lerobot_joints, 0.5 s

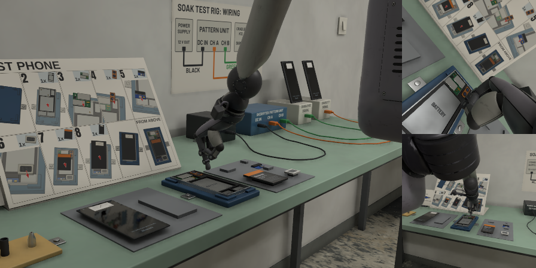R joints 132 -18 4 109 -8 9 24, 501 -55 47, -11 0 -99, 99 5 -11, 0, tips 20 38 68, 14 42 105, 5 36 63, -8 34 56. Torso joints 765. Base. Camera -155 598 310, 71 -68 -21, -69 -73 2
{"j1.pos": 131.7, "j2.pos": -18.1, "j3.pos": 4.0, "j4.pos": 108.8, "j5.pos": -8.1, "j6.pos": 8.8, "j7.pos": 24.0, "grip.pos": 0, "thumb_x.pos": 20.0, "thumb_y.pos": 38.3, "thumb_z.pos": 68.2, "index_x.pos": 14.4, "index_y.pos": 41.6, "index_z.pos": 105.1, "middle_x.pos": 4.8, "middle_y.pos": 36.3, "middle_z.pos": 62.5, "ring_x.pos": -8.2, "ring_y.pos": 33.5, "ring_z.pos": 56.4, "t1.pos": 764.9, "forward.pos": 0.0, "left.pos": 0.0, "turn_left.pos": 0.0}

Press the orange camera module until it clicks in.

{"j1.pos": 129.0, "j2.pos": -19.0, "j3.pos": 2.6, "j4.pos": 110.9, "j5.pos": -2.3, "j6.pos": 23.2, "j7.pos": 20.0, "grip.pos": 0, "thumb_x.pos": 18.4, "thumb_y.pos": 36.8, "thumb_z.pos": 67.7, "index_x.pos": 14.6, "index_y.pos": 40.6, "index_z.pos": 104.4, "middle_x.pos": 4.7, "middle_y.pos": 36.5, "middle_z.pos": 62.7, "ring_x.pos": -8.2, "ring_y.pos": 33.4, "ring_z.pos": 56.0, "t1.pos": 764.3, "forward.pos": -0.1, "left.pos": -0.1, "turn_left.pos": 0.0}
